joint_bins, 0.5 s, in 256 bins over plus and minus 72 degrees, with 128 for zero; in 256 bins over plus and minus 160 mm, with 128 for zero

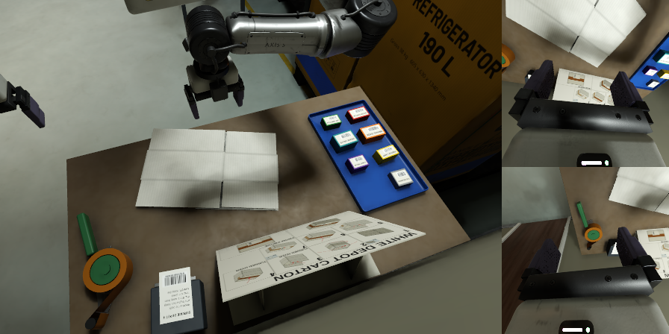R joints 10 90 -7 130 92 -92 40, 342 -424 380, 0 0 -100, 0 100 0, 94. L joints 77 14 -84 115 79 -98 100, 379 -28 322, 0 0 -100, 0 100 0, 94. Torso joints 480. Base. Camera 814 -129 808, -45 20 -87, 37 93 2

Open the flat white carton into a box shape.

128 127 128 128 128 127 128 255 128 128 128 128 128 128 128 255 128 128 138 123
